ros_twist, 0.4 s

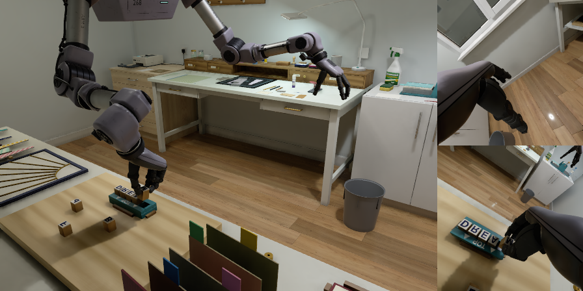R 406 -381 102, -12 -13 -98, 0 99 -13, 17, tips 15 31 124, 22 63 125, 5 63 125, -12 43 56, -28 40 51. L 592 424 208, 0 0 -100, -100 0 0, 96, tips 15 12 123, 26 -105 124, 5 -106 125, -16 -106 122, -40 -102 103. Base. Camera 1030 -847 530, -57 72 -38, 79 61 -3

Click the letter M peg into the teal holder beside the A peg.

right_twist: {linear: {x: -0.005, y: -0.002, z: -0.041}, angular: {x: 0.00, y: -0.03, z: 0.00}}
right_gripper: {position: 0.001}
right_thumb: {thumb_x: 0.000, thumb_y: 0.014, thumb_z: -0.008}
right_index: {index_x: 0.000, index_y: -0.010, index_z: -0.004}
right_middle: {middle_x: 0.000, middle_y: -0.010, middle_z: -0.005}
right_ring: {ring_x: 0.000, ring_y: 0.000, ring_z: 0.000}
right_little: {little_x: 0.000, little_y: 0.000, little_z: 0.000}
left_twist: {linear: {x: 0.000, y: 0.000, z: 0.000}, angular: {x: 0.00, y: 0.00, z: 0.00}}
left_gripper: {position: 0.096}
left_thumb: {thumb_x: 0.000, thumb_y: 0.000, thumb_z: 0.000}
left_index: {index_x: 0.000, index_y: 0.000, index_z: 0.000}
left_middle: {middle_x: 0.000, middle_y: 0.000, middle_z: 0.000}
left_ring: {ring_x: 0.000, ring_y: 0.000, ring_z: 0.000}
left_little: {little_x: 0.000, little_y: 0.000, little_z: 0.000}
cmd_vel: {linear: {x: 0.000, y: 0.000}, angular: {z: 0.000}}
